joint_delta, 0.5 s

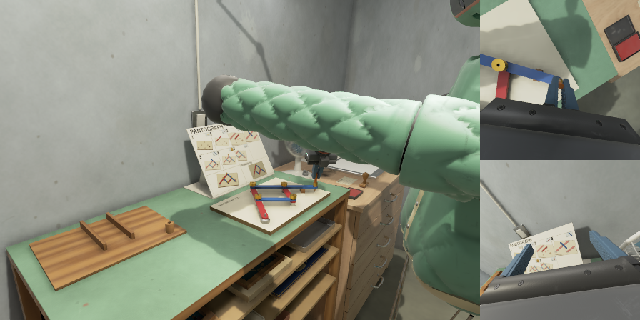R joints -28 57 47 127 48 -34 -145, 623 -668 1183, 100 -3 -7, -5 -97 -23, 110. L joints 97 -15 -102 104 -108 63 63, 426 -458 969, 17 -34 -92, -89 -45 0, 8. Torso joints 689. Camera 308 676 1345, 35 -89 -28, -93 -37 0

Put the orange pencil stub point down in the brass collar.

L500498500498506503497520
